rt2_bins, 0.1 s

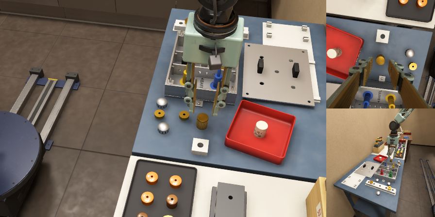R 918 -146 80, 0 0 -100, -100 0 0, 46. Camera 916 -806 782, -10 66 -74, 99 17 1

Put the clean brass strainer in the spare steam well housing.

0 128 127 123 128 128 128 188
